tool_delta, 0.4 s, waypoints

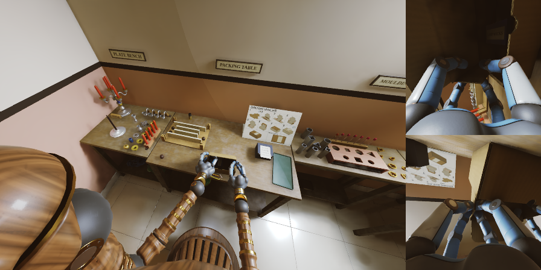R 232 857 480, 4 0 100, -83 -56 3, 1, tips 0 -9 176, 11 3 177, -1 11 178, -11 -2 178. L 48 857 532, 28 31 91, 55 72 -42, 44, tips 0 32 179, 32 0 179, 0 -32 179, -32 0 179. Base. Camera 1755, 0 75 66, 100 0 0

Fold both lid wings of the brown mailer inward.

R501498500500501500499t500524483i464496470m501463470r538503468 L497498486500500500499t500500500i502499501m500499499r499499500 B500500500
